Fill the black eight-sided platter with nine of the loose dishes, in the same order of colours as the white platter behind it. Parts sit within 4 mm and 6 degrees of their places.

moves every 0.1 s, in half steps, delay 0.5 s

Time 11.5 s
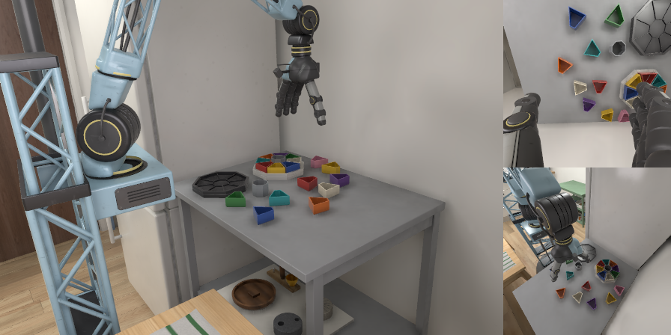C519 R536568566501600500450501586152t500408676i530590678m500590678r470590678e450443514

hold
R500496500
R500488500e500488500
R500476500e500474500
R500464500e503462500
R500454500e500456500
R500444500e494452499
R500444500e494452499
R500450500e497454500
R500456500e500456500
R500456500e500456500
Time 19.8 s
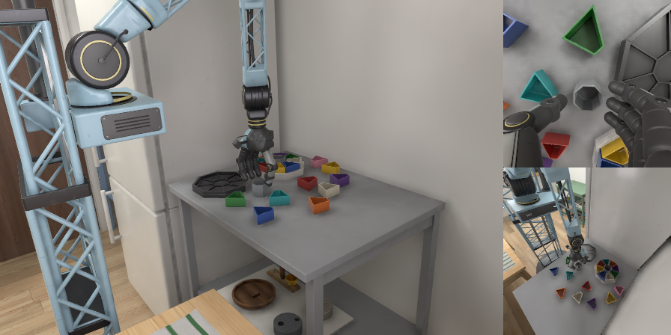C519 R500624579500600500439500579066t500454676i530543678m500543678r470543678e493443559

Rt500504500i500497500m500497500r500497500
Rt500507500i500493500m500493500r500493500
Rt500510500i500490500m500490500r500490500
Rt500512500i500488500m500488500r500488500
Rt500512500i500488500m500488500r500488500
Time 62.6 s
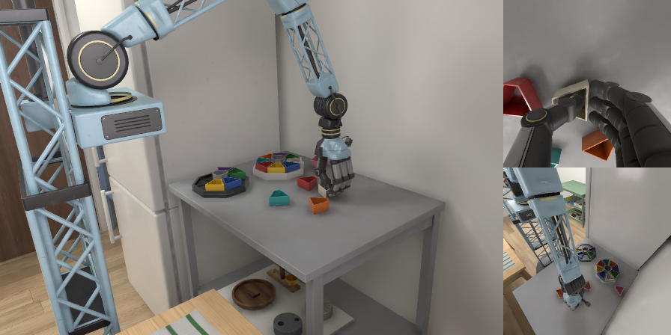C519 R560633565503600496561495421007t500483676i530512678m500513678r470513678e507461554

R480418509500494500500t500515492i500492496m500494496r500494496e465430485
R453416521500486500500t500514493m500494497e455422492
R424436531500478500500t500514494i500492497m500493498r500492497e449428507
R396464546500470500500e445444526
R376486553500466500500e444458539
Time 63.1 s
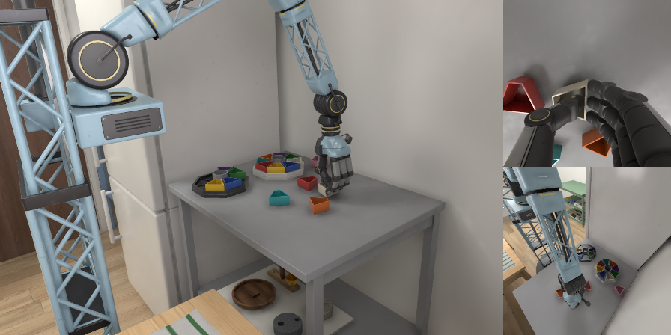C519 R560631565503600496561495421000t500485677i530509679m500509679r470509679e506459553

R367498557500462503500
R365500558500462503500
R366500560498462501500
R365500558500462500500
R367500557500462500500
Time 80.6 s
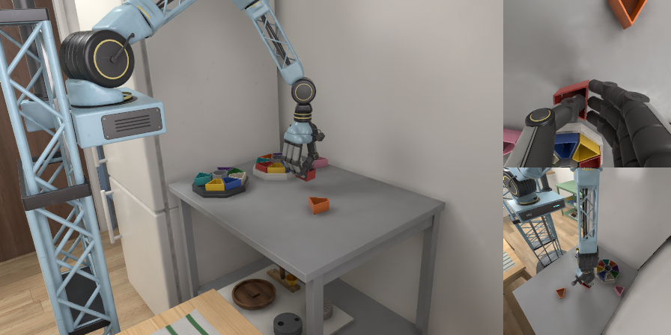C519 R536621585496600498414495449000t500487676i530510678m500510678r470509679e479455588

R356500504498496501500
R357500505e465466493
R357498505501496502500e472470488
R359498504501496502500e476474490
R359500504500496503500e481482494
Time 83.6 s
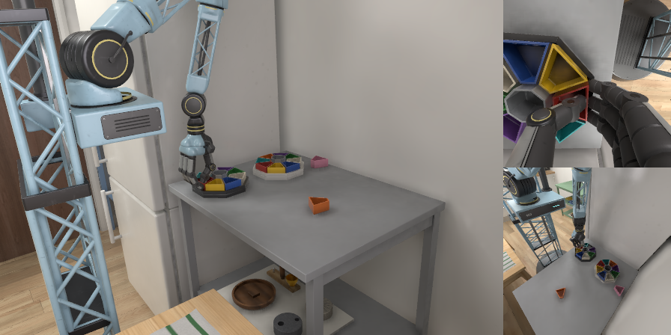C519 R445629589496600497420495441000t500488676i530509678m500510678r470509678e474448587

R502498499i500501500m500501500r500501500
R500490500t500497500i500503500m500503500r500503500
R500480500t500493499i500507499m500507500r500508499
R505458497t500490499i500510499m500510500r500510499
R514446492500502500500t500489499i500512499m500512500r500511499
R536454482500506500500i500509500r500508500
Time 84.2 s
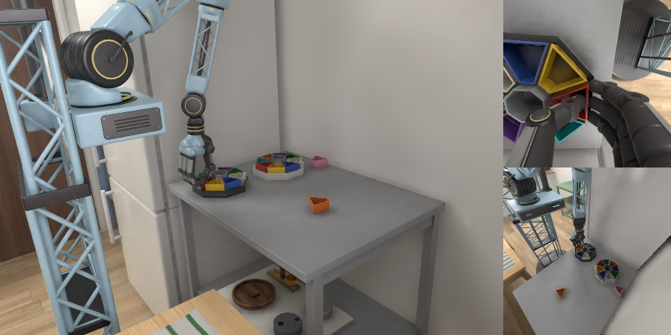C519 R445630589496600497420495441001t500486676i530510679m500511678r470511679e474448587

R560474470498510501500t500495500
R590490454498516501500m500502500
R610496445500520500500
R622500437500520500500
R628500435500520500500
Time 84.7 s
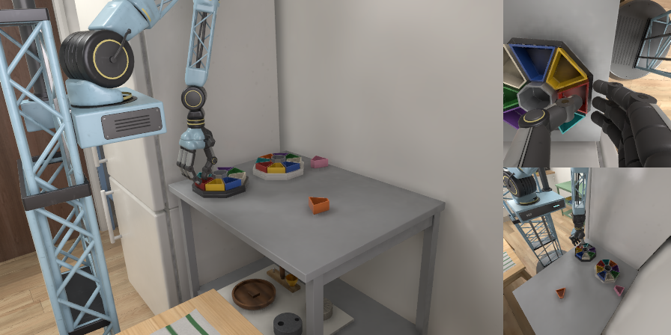C519 R446624588496600497420495441015t500480676i530518678m500518678r470519678e468439584

R626500436500522500500
R628500435499522498500
R628502435499522498500e532512475
R627502438499522498500e534516476
R628500435499522498500e535522480
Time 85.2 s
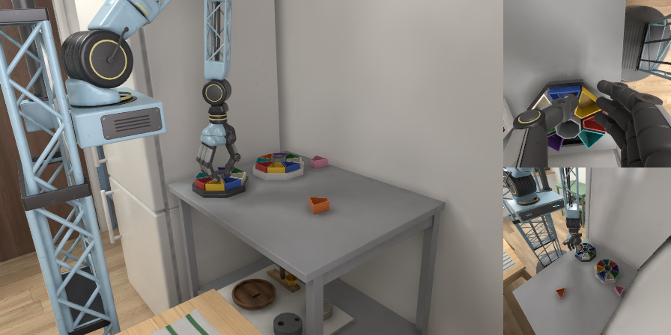C519 R466619578495600497413494451028t500473676i530525678m500525678r470525678e474434573

R628500435500520497500e534526486
R624506437500520497500e540534487
R619514440499520498500e546542485
R602518448499518498500e543544485
R581520458499514498500e538540485
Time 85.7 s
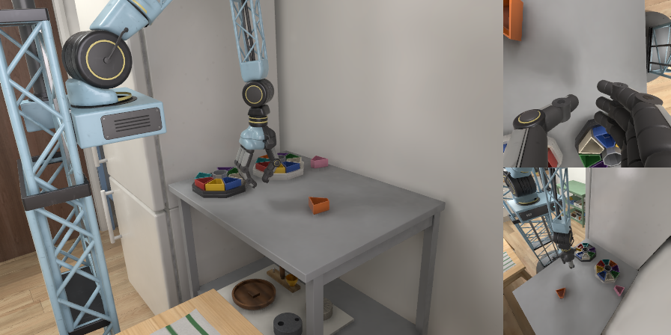C519 R498619562494600498405494468029t500473676i530525678m500525678r470525678e483436565

R549516475e525528490
R525510490500504497500e514514492
R508504497
hold
R500500500500500500500
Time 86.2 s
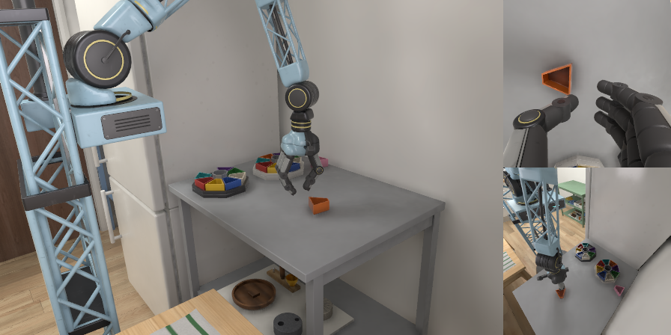C519 R532621545494600499401494487029t500473676i530525678m500525678r470525678e493445562

hold
hold
Re501496492
Re507492475
Re512490465
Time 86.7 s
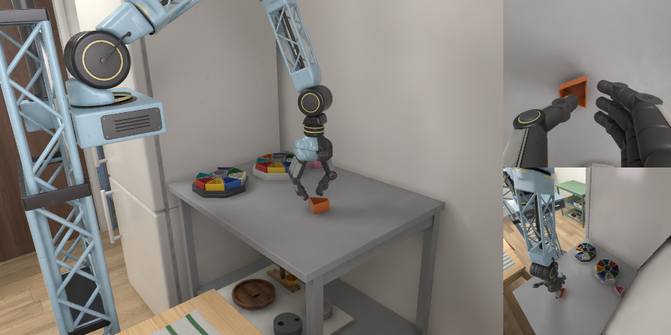C519 R539623541495600500401495491029t500473676i530525678m500525678r470525678e497449560

Re513488459
Re513490459
R498500501e512492462
Re510494469
hold
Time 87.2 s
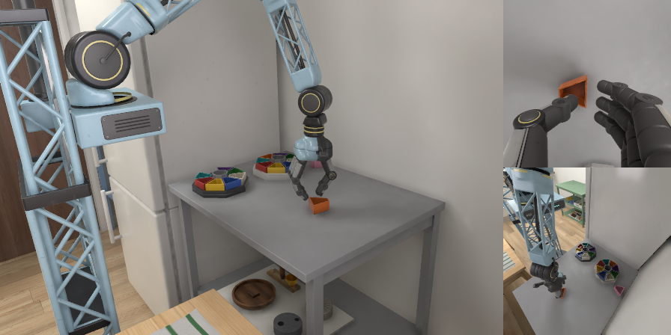C519 R539623542495600499401495491029t500473676i530525678m500525678r470525678e498449558

hold
hold
hold
hold
R502510499t500503500i500497500m500497500r500497500
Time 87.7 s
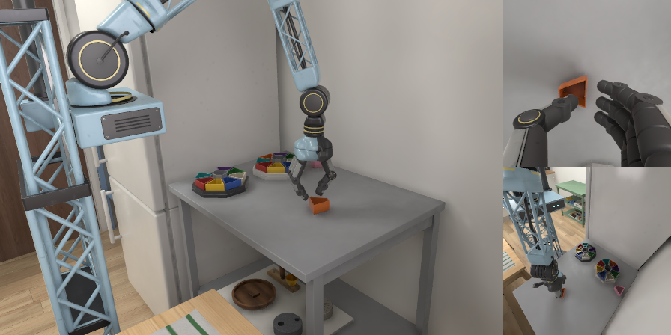C519 R539623542495600499401495491029t500473676i530525678m500525678r470525678e501447549

R502522499t500505500i500495500m500496500r500496500
R500538500m500496500r500496500e516534513
R500546500t500504500i500495500m500496500r500496500e517540520
R500536500t500504500i500495500m500496500r500496500e513534518
R500522500t500504500m500496500r500496500e508520511
Rt500504500i500495500m500496500r500496500
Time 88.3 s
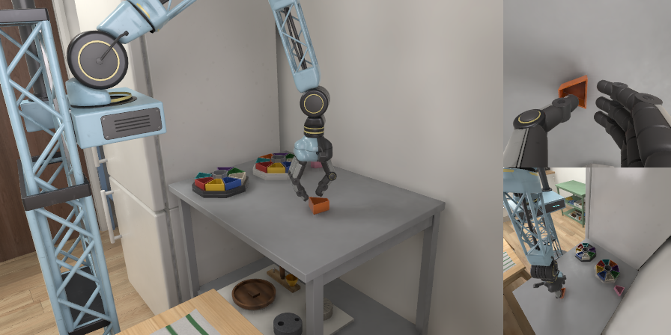C519 R539624541495600499401495491027t500474676i530524678m500524678r470524678e501447549

Rt500504500i500495500m500496500r500496500
Rt500504500i500495500m500496500r500496500
Rt500504500i500495500m500496500r500495500
Rt500504500i500495500m500496500r500495500
Rt500504500i500495500m500496500r500495500
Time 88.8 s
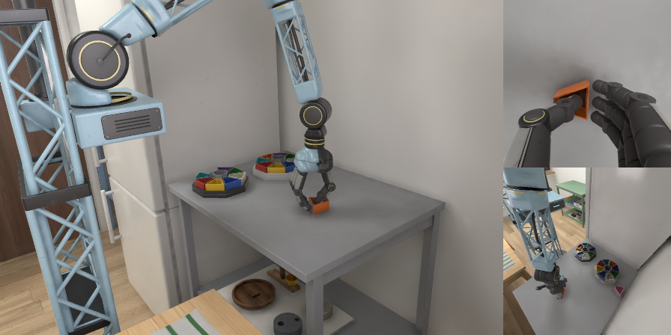C519 R539632541495600500401495491016t500480676i530517678m500519678r470518678e504455552

Rt500504500m500496500r500495500
Rt500499500i500499500m500495500r500499500
Rt500501500m500499500
Rt500506497i500496498m500499499r500497498
Rt500512495i500494497m500497498r500494497
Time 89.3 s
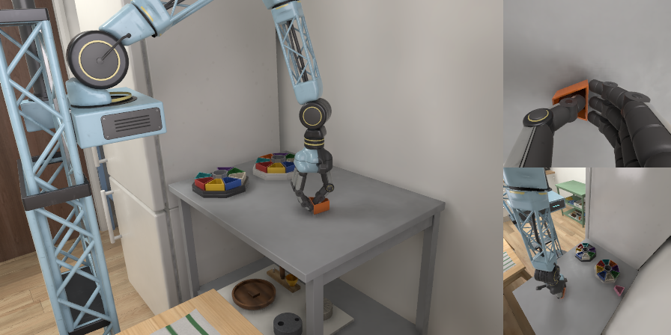C519 R539633542495600500401495491004t500486676i530510678m500513678r470511678e505455552

R500496500t500515493i500492496m500494497r500492496
R500484500i500492497r500492497e500486500
R500468500e500468500
R500452500e498454501
R500446500e495448503
R500446500e497450502
R500450500e498452501
R500454500e500454500
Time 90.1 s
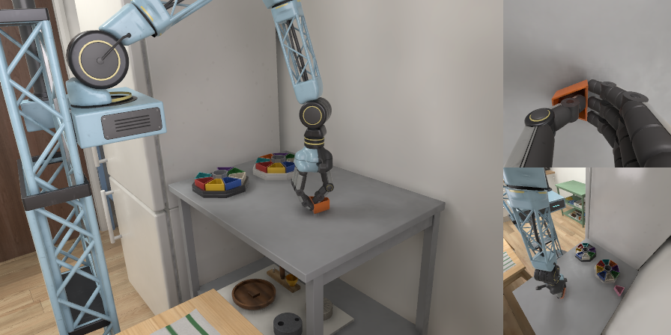C519 R539631542495600500401495491000t500488675i530508678m500509677r470509678e504454552

R500456500e500456500
R500464500e504462499
R500478500e508476497
hold
hold
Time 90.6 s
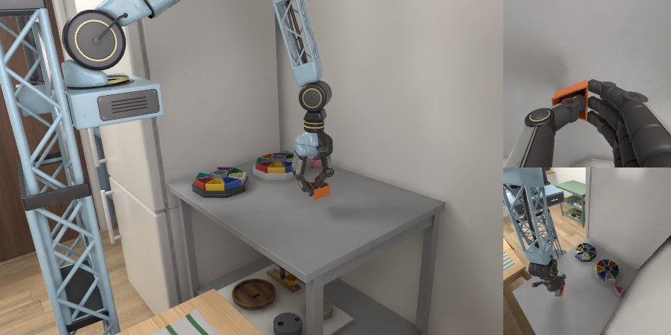C519 R539619541495600500401495491000t500488675i530508678m500509677r470509678e504441553

hold
hold
hold
R495500503500502500500
R487498509500504500500
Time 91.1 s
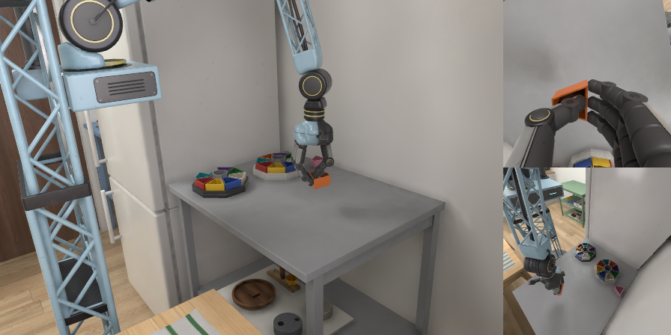C519 R539612542495600500401495491000t500488675i530508678m500509677r470509678e505434552

R470498526500510500500
R451498544500516500500
R426500565500524500500
R408498582500530500500
R397498590500534500500
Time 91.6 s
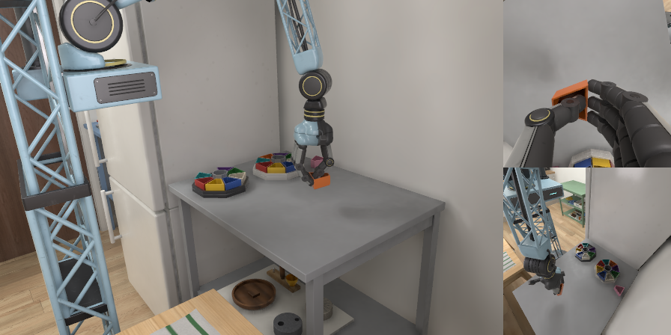C519 R539612542495600500400495492000t500488675i530508678m500509677r470509678e505434552

R396498592498536501500e458484554
R394500592498536501500e460488550
R395500594500536500500e460490548
R394500592500536500500
R395498594501536502500
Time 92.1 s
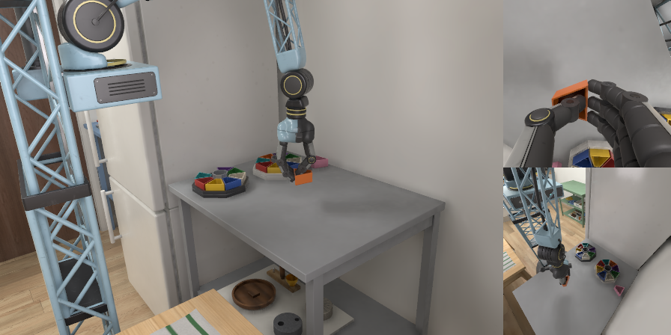C519 R525612554495600501400495508000t500488675i530508678m500509677r470509678e499431560

R395498594501534502500
R395498591501534502500
R395500591500534500500e481506525
R396500592500536500500e487512524
R396504592501534502500e492522527
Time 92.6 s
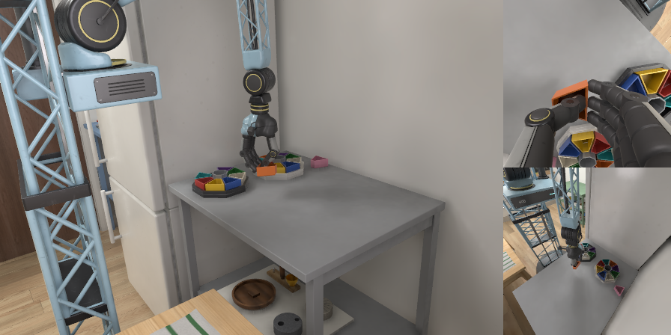C519 R498612578496600501408495539000t500488675i530508678m500509677r470509678e488428573

R403508588501534502500e493530532
R417516573501528502500e494536533
R435518558501522502500
R459514536503514500500
R481508521
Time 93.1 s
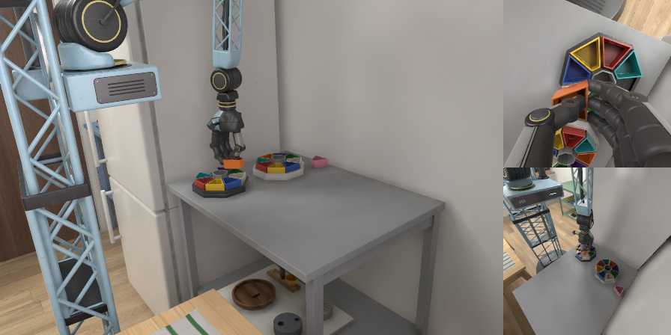C519 R471612601496600503425496565000t500488675i530508678m500509677r470509678e481428582

R495502506500502500500
hold
hold
hold
hold
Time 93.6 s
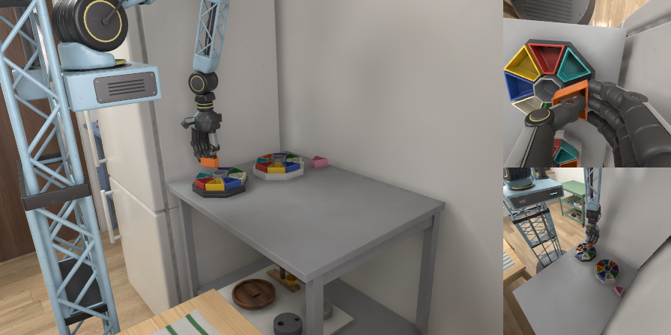C519 R452615617496600504441495580000t500488675i530508678m500509677r470509678e478436590

hold
R498508501501500502500
R498520501
R498538501501502502500
R500550503
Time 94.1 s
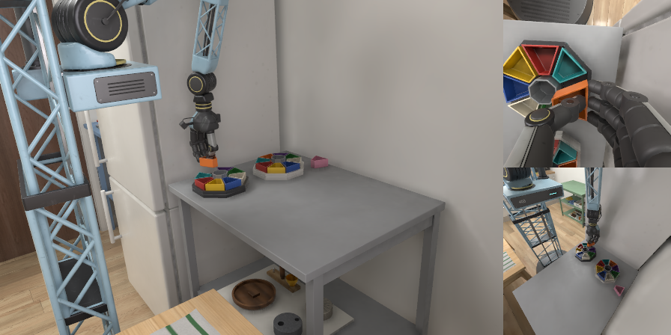C519 R451616619497600504442495581000t500488675i530508678m500509677r470509678e478436591

R500554500
R502548499
R500530500i500491496m500495498
R500514503
R500504500502500499500
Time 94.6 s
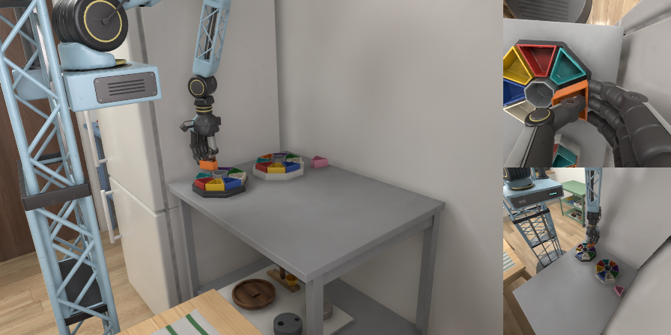C519 R451618619496600504442494581000t500488675i530508678m500509677r470509678e480441591

hold
hold
hold
hold
R500502500t500507497i500496498m500498499r500496498
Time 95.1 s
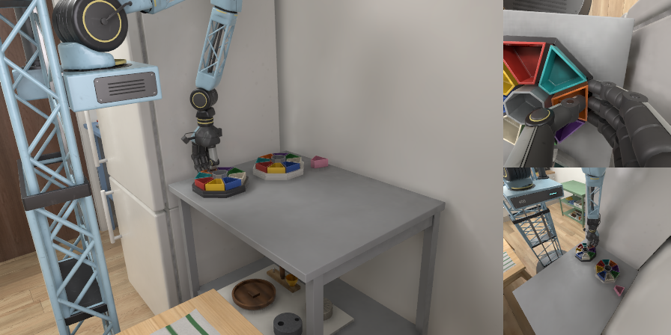C519 R451629619496600504443494582000t500488675i530508678m500509677r470509678e486452593

Rt500501500i500499500m500499500r500499500
Rt500499500i500501500m500501500r500501500
Rt500499500
Rt500499500i500501500m500501500r500501500
R500498500t500499500i500501500m500502500r500501500
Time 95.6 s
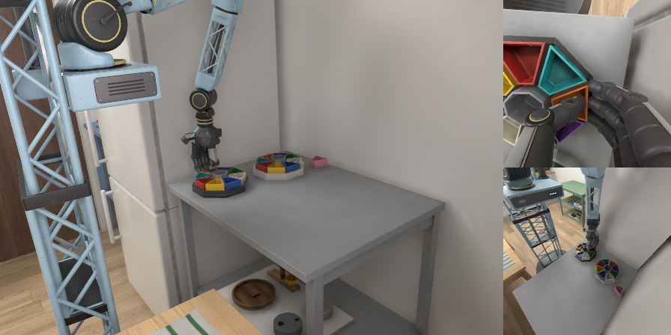C519 R451630619496600505443494582000t500488675i530508678m500509677r470509678e487453592

R500490500t500495500i500506500m500505500r500506500
R500476500t500490500i500512500m500509500r500510500
R500442500t500488500i500514500m500512501r500512500
R500410500i500511500m500510501r500510500
R500392500
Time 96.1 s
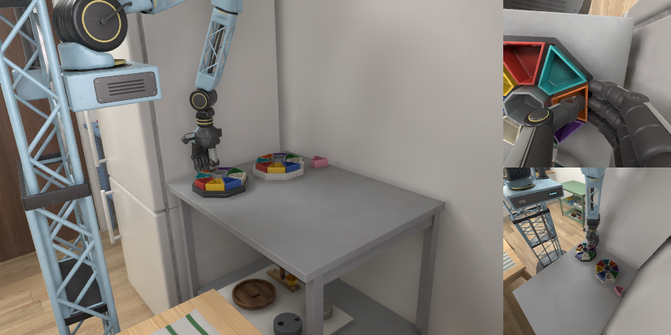C519 R451630619496600505443494582001t500486676i530509678m500510677r470511678e487453592

R499396498m500503500
R499424498
R499456498
R500482500
R500494500
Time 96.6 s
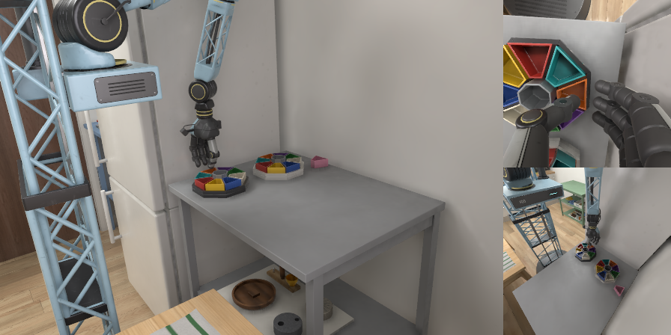C519 R451619619496600505443494582023t500475676i530522678m500522678r470522678e482441590

hold
hold
hold
hold
hold
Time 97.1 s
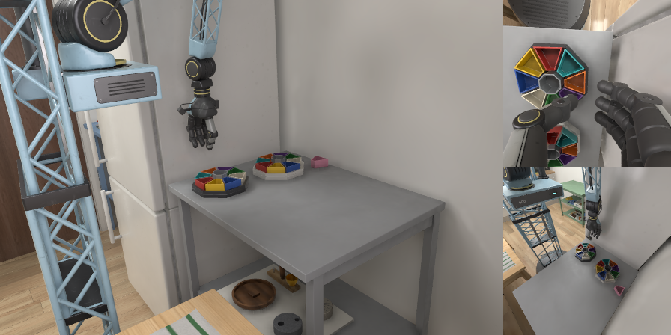C519 R451602619496600505443494582028t500473676i530525678m500524678r470525678e474424585

hold
hold
hold
hold
hold
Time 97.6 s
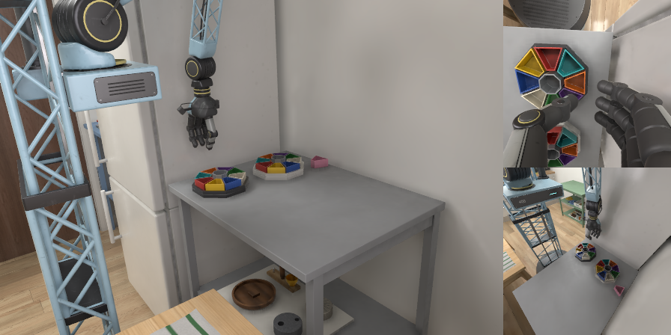C519 R450602619496600505443494582028t500473676i530525678m500524678r470525678e474424584

hold
hold
hold
hold
hold
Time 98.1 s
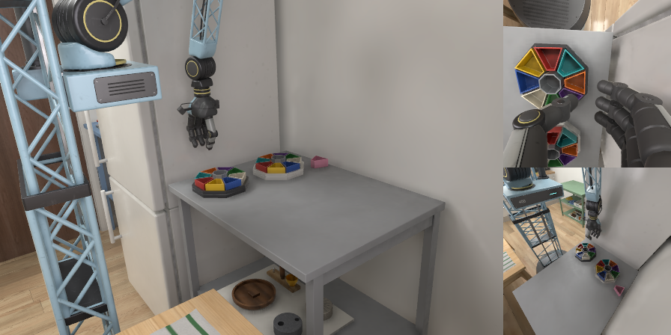C519 R451602619496600505443494582028t500473676i530525678m500524678r470525678e474424584

done
